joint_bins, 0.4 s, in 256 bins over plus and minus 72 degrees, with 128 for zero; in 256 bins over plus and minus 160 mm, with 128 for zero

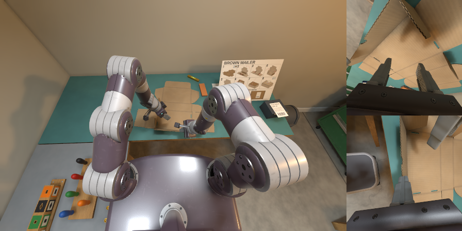R joints -12 0 83 92 138 23 -40, 346 -66 865, 31 34 -89, 94 3 34, 0. L joints -11 54 6 108 -88 -20 42, 461 36 868, 14 -38 -91, 86 50 -8, 60. Torso joints 765. Base. Head -2 60. Camera 9 -2 1624, 50 -1 -86, -3 -100 0

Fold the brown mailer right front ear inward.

146 131 123 130 85 126 99 0 117 88 188 127 204 122 6 162 128 128 128 128 128 128
